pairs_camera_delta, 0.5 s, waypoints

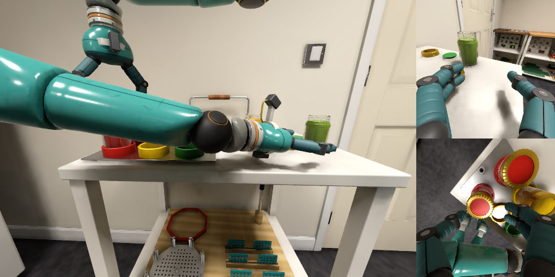R -213 -83 326, 0 98 22, 69 -16 71, 66, tips 0 -42 142, 12 41 143, -12 41 143. L 222 7 320, 93 7 36, 34 24 -91, 78, tips 0 48 145, 12 -46 147, -12 -47 146. Base. Camera 927, 0 -97 -25

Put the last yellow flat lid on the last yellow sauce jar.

R: position x=+114 y=-36 z=+49 rotation rx=+0.2 ry=-18.6 rz=-4.5 thumb thumb_x=+0 thumb_y=+0 thumb_z=+0 index index_x=+0 index_y=+0 index_z=+0 middle middle_x=+0 middle_y=+0 middle_z=+0 | L: position x=-8 y=-1 z=+0 rotation rx=+0.0 ry=-1.2 rz=-0.3 grip=+1 thumb thumb_x=+0 thumb_y=+1 thumb_z=+0 index index_x=+0 index_y=-1 index_z=+0 middle middle_x=+0 middle_y=+0 middle_z=+0 | base forward=+0 left=+0 turn_left=+0.0
